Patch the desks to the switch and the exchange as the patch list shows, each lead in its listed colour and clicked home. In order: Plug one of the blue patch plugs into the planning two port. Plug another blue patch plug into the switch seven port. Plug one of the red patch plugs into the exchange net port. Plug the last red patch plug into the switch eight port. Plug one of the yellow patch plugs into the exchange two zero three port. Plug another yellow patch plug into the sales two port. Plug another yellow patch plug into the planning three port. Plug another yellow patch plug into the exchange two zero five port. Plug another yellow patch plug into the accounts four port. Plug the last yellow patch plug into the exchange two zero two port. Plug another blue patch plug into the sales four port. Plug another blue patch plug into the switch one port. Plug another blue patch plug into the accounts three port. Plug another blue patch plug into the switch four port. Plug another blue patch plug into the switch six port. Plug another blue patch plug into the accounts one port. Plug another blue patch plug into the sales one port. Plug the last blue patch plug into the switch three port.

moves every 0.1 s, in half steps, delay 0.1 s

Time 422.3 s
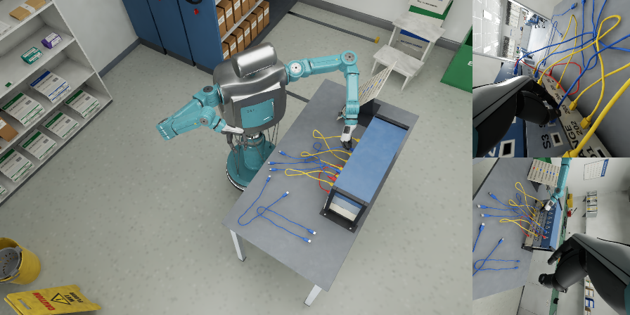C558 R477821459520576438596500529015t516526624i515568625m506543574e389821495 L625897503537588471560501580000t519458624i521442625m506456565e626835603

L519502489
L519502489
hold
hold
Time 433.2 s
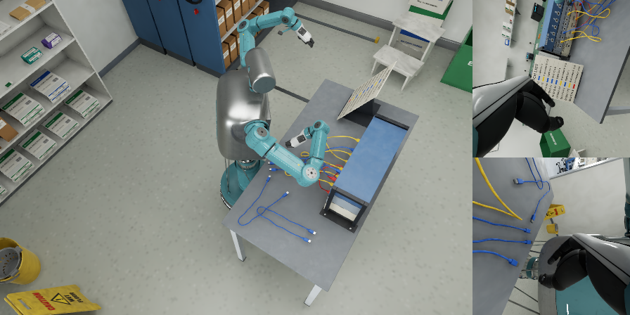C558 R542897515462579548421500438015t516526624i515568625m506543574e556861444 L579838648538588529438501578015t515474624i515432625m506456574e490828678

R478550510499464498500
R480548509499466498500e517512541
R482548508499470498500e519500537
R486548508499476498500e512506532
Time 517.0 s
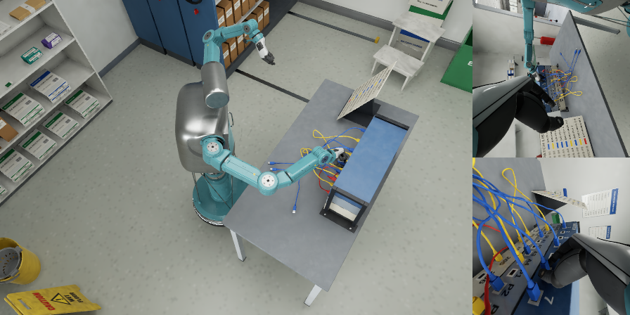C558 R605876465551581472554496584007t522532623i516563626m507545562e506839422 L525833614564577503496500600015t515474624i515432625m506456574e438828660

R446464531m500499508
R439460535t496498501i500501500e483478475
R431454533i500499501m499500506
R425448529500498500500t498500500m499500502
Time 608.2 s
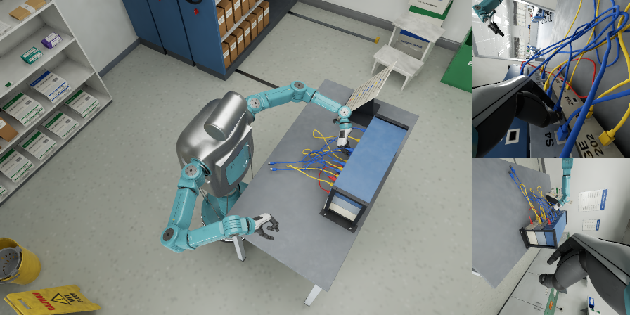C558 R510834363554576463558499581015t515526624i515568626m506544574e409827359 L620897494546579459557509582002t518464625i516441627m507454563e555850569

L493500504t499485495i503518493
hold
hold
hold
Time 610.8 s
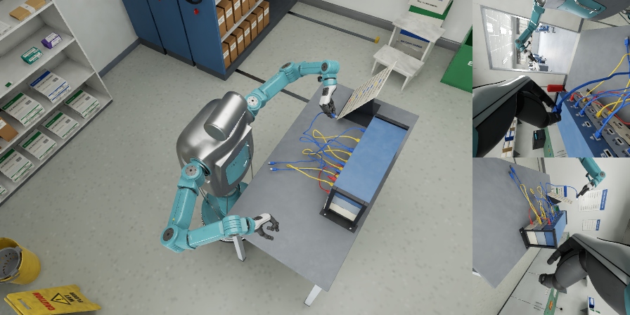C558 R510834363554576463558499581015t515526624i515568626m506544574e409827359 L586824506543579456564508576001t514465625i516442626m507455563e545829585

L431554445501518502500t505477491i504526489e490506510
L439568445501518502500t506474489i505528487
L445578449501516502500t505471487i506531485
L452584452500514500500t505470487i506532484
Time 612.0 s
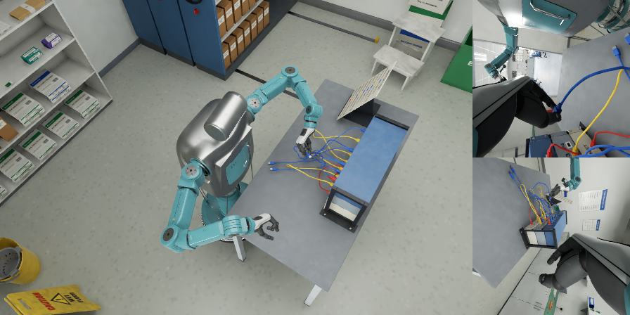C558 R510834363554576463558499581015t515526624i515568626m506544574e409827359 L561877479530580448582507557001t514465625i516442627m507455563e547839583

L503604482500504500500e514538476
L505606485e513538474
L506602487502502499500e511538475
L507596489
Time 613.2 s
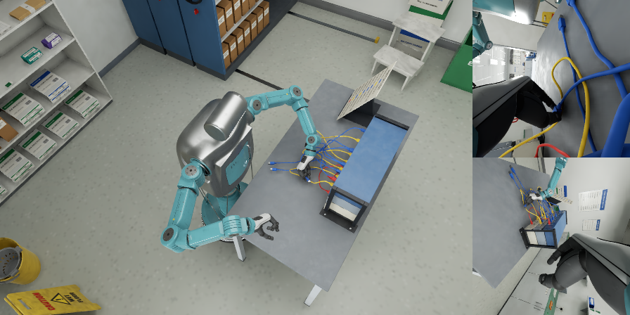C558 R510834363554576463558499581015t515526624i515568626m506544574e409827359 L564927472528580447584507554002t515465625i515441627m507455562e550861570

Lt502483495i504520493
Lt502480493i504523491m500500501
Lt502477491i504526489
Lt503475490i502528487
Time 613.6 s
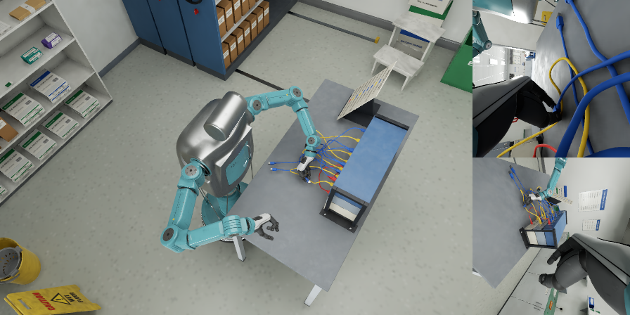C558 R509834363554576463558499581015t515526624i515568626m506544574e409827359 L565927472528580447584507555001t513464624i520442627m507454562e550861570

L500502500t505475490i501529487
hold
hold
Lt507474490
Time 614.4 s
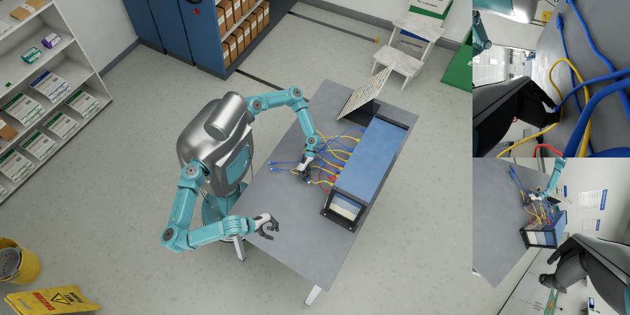C558 R510834363554576463558499581015t515526624i515568626m506544574e409827359 L565927472528580447584506555001t510465624i517442627m507455563e550861570

Lt505509500i498490499m499499508
L500502500t504509500i498490499m499500508
Lt504508500i499492499m500501504
Lt503507500i499497500m500501502
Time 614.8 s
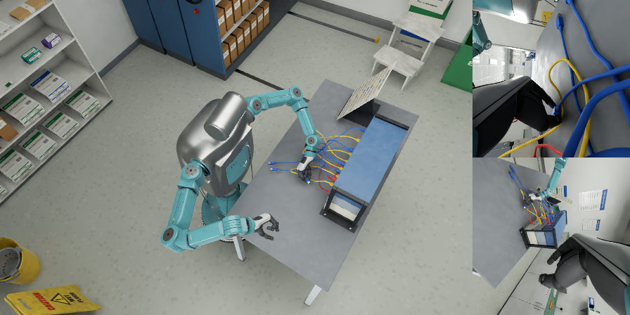C558 R509834363554576463558499581015t515526624i515568626m506544574e409827359 L564927473528580447584506555012t514471624i515434625m506456573e550861570

Li500500501
Lt503505501
Li500501500
Lt504503501
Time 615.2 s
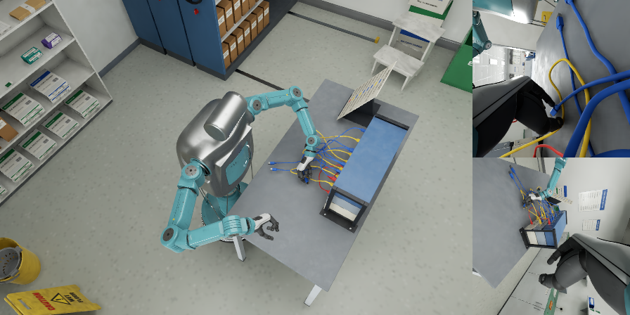C558 R509834363554576463558499581015t515526624i515568626m506544574e409827359 L564927472528580447584506555016t514475624i515432626m506457574e550861570

hold
L501488502t504502501
L501464502
L501444502
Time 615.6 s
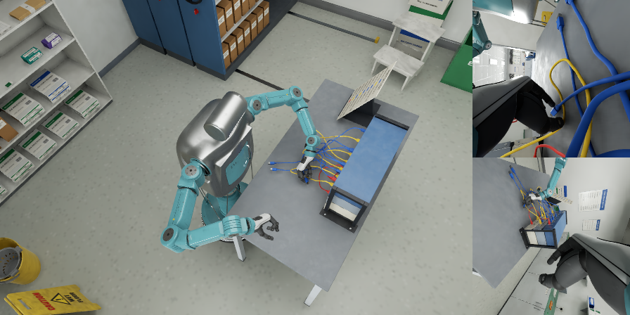C558 R510834363554576463558499581015t515526624i515568626m506544574e409827359 L564925473528580447584506555017t517476624i515432626m506457574e550859571

L500442500t498498500
L500456500t497497500
hold
hold
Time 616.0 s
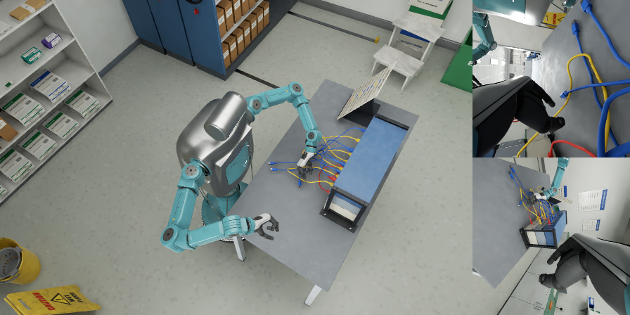C558 R510834363554576463558499581015t515526624i515568626m506544574e409827359 L565915473528580447583506555016t516475625i515432626m506457574e550855573

L499500498
hold
hold
hold
L500474500
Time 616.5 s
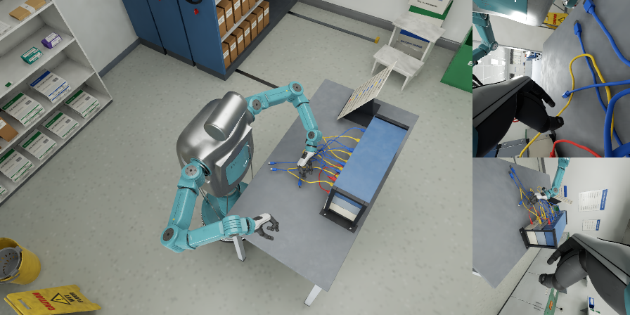C558 R510834363554576463558499581015t515526624i515568626m506544574e409827359 L564915473528580447584506555015t515474625i515432626m506457574e550856573

L500446500
L499428498499504503500
L495418496497508506500
L493408495493514508500
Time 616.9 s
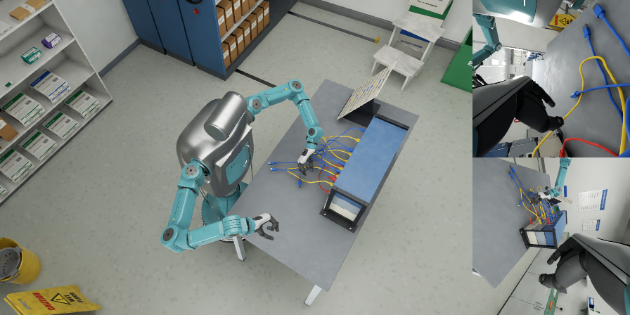C558 R509834363554576463558499581015t515526624i515568626m506544574e409827359 L564903472526580447584508553015t515474625i515432626m506457574e551851574

L490408494493522511500e513480490
L489422493493528516500e518490478
L488444491494530517500
L487476489495530519500
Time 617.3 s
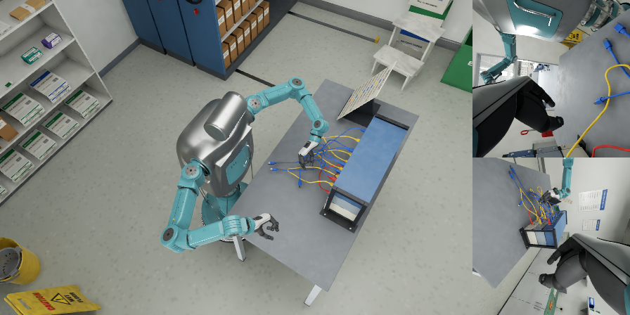C558 R509834363554576463558499581015t515526624i515568626m506544574e409827359 L561885471509579440591518538015t515474625i515432626m506457574e554849571

L487506489495530519500
L487544489495530519500
L489572488497530518500
L490586490498526517500
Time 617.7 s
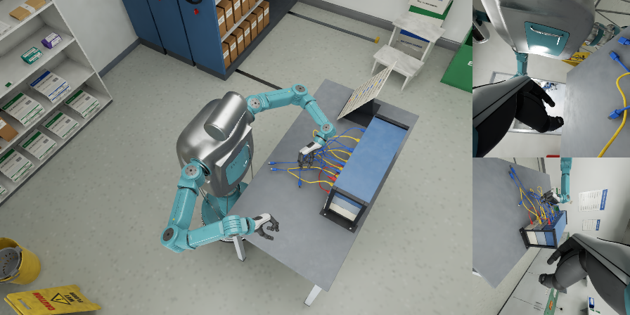C558 R509834363553576463558499581015t515526624i515568626m506544574e409827359 L557889469485576437593532516015t515474625i515432626m506457574e557857560

L491586492501522513500e502542443
L493580495502516511500e502534451
L498572497501512506500
L499564498
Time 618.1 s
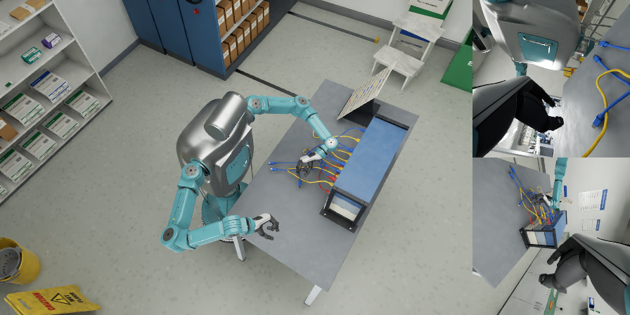C558 R509834363553576463558499581015t515526624i515568626m506544574e409827359 L555907467468574441591542502015t515474625i515432626m506457574e557866549

L499552498
L497530499
hold
hold
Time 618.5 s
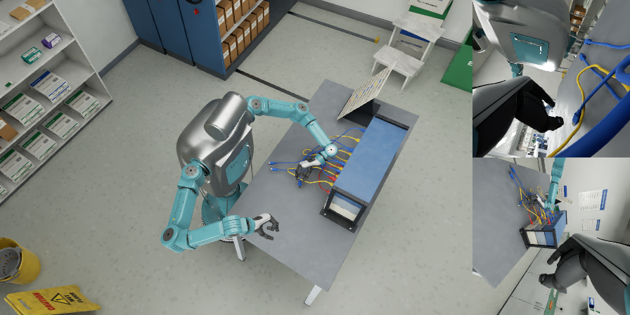C558 R509834363554576463558499581015t515526624i515568626m506544574e409827359 L555915467467574441591542501015t515474625i515432626m506457574e556869547

hold
hold
hold
L502500499
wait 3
L500470500
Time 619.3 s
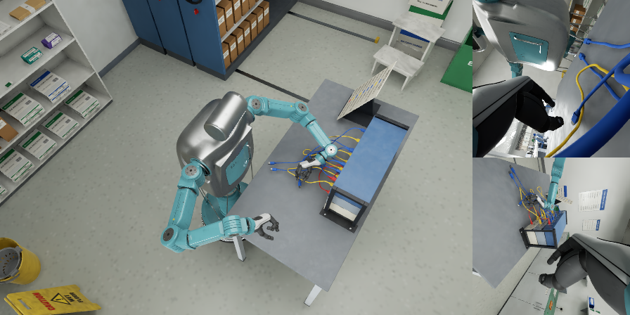C558 R510834363554576463558499581015t515526624i515568626m506544574e409827359 L555915467467574441591542501015t515474625i515432626m506457574e556869547

L500440500
L500418500e512464521
L498408501e514460520
L496400505e512460521
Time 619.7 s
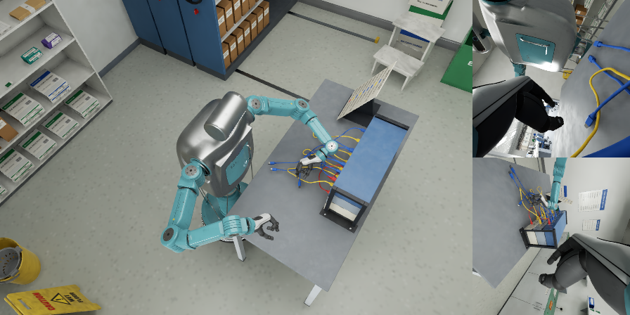C558 R510834363554576463558499581015t515526624i515568626m506544574e409827359 L555902467467574441591541501015t515474625i515432626m506457574e558862551

L493394504e511462519
L490392506500502500500e510460517
L486392508499502498500e508460518
L482392513497502495500e506458522
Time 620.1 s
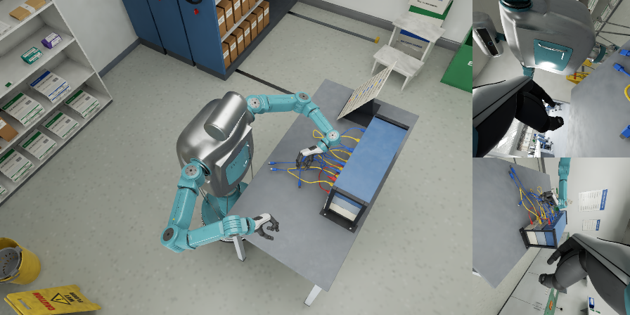C558 R510834363554576463558499581015t515526624i515568626m506544574e409827359 L553880468467574442591541501015t515474625i515432626m506457574e560853555

L473396518497502490500
L457410529496504481500
L440430539497506474500
L431470544495506468500
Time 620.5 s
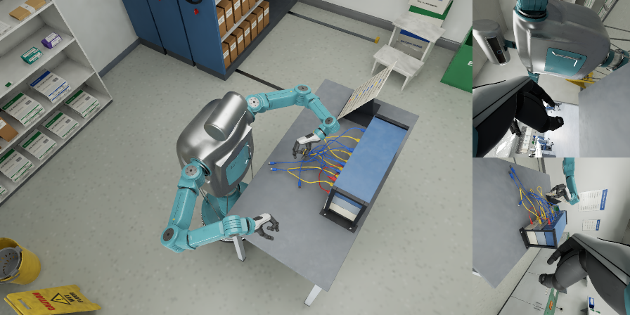C558 R510834363554576463558499582015t515526624i515568626m506544574e409827359 L546860473475577441595530498015t515474625i515432626m506457574e559845563

L433510543494508466500
L444542535496508465500
L461562525496508465500
L479582512498508464500e484494528
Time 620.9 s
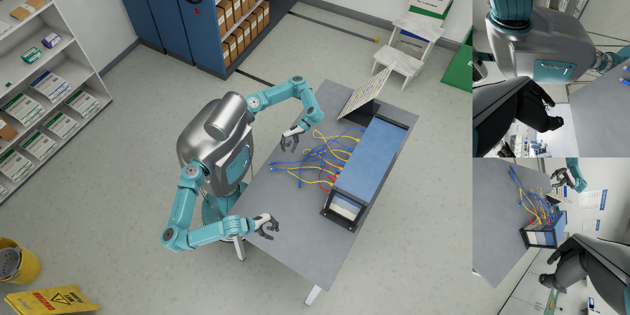C558 R510834363554576463558499582015t515526624i515568626m506544574e409827359 L534863481492579439600505493015t515474625i515432626m506457574e554841574

L492596502499506466500e490508510
L507602492500506468500e498522497
L519604485500506472500e504530486
L531602478501504474500
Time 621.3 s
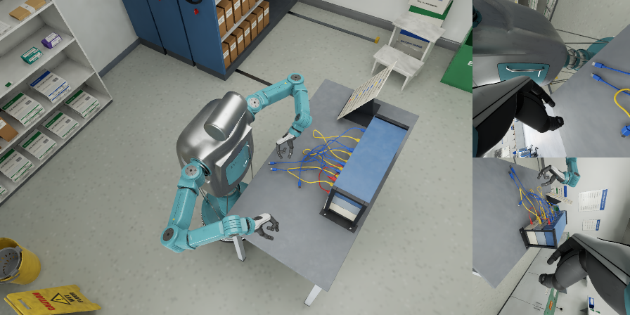C558 R509834363554576463558499582015t515526624i515568626m506544574e409827359 L534883481508578438597480488015t515474625i515432626m506457574e553845574

L539596471501504478500
L544586468502502483500
L547576466501502486500
L547566466
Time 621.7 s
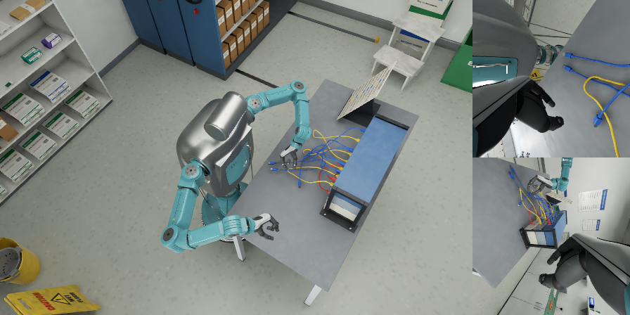C558 R510834363553576463558499581015t515526624i515568626m506544574e409827359 L542903475518577438593467486015t515474625i515432626m506457574e555854567

L547556469
L541544472501498497500
L534536476
L520520486
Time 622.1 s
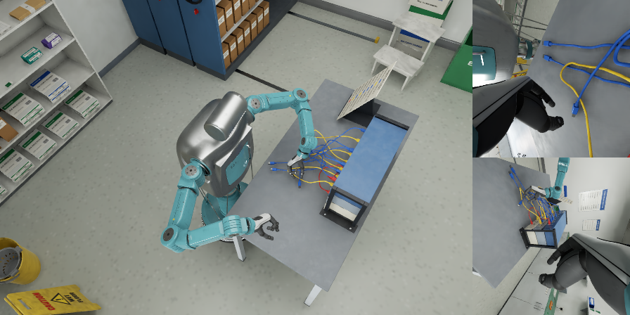C558 R510834363553576463558499581015t515526624i515568626m506544574e409827359 L552914468520576439592464485015t515474625i515432626m506457574e556859559

hold
L500500500
hold
L500496500
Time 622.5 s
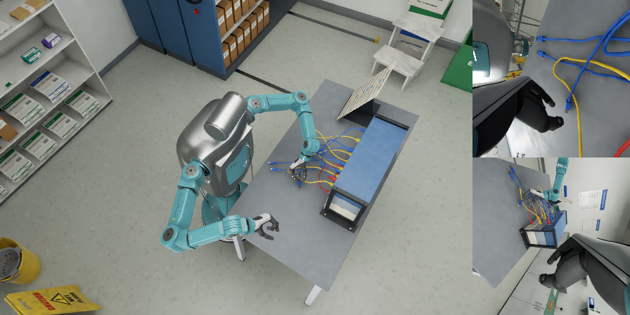C558 R509834363554576463558499582015t515526624i515568626m506544574e409827359 L553916467520576439592464485015t515474625i515432626m506457574e556860559

L500474500
L500450500499500503500
L502438499499500510500
L503440501498498517500
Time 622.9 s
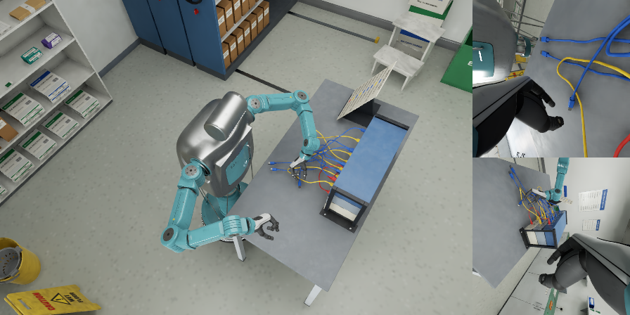C558 R510834363554576463558499582015t515526624i515568626m506544574e409827359 L553909467519576438593465486015t515474625i515432626m506457574e557857559

L504458500499496526500e506486499
L504480500500494532500
L504494500499494535500
L504502500499496535500
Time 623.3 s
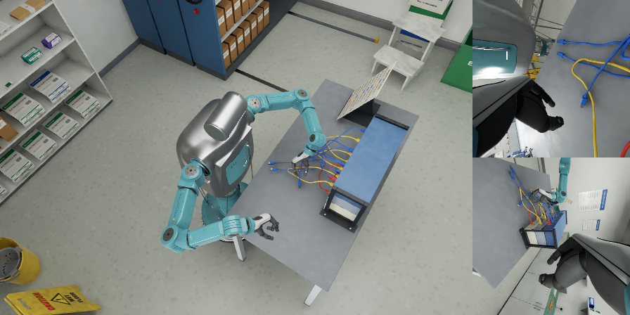C558 R510834363554576463558499581015t515526624i515568626m506544574e409827359 L554902467506579439598484489015t515474625i515432626m506457574e558856558

L504504500501496534500
L504504500503494533500
L504504500503494533500
L504506500503494533500
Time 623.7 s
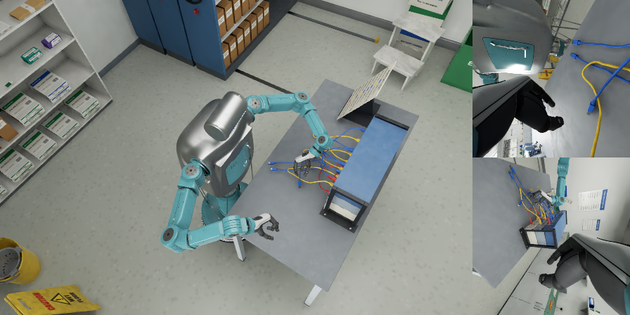C558 R510834363554576463558499581015t515526624i515568626m506544574e409827359 L554902467488579439599509493015t515474625i515432626m506457574e558860555

L503514498505496532500
L504522500505496529500
L503534501505496525500
L502546499503496521500
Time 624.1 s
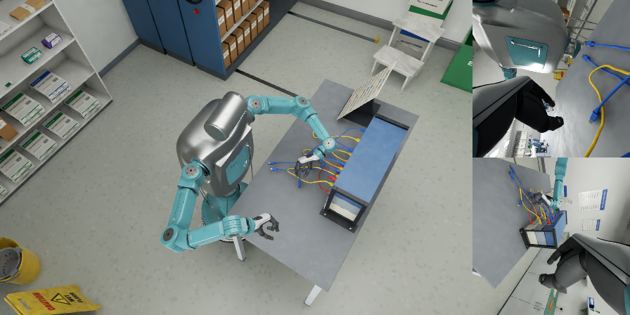C558 R510834363554576463558499581015t515526624i515568626m506544574e409827359 L554905467472576441595532497015t515474625i515432626m506457574e557865550

L500550500503498512500e494520478
L500548500e496514484
L502528499e498508492
L500512500e499504498
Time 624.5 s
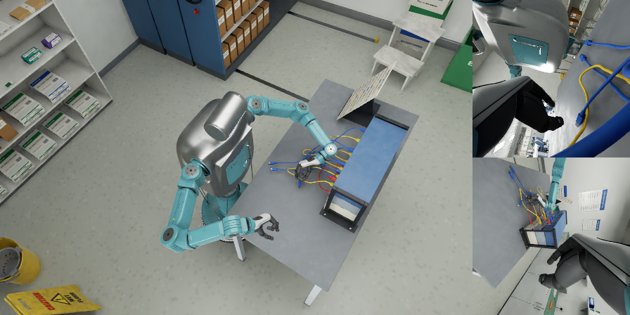C558 R510834363554576463558499581015t515526624i515568626m506544574e409827359 L554915467467574442592539498015t515474625i515432626m506457574e556868546

hold
hold
L500516500502498499500
L500534500502498496500
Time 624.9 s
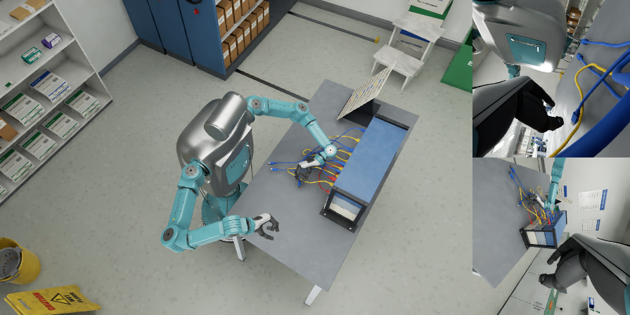C558 R509834363554576463558499581015t515526624i515568626m506544574e409827359 L554917467468575442592539499015t515474625i515432626m506457574e556869546

L500540500
L500534500
L500528500500498500500
L499522498
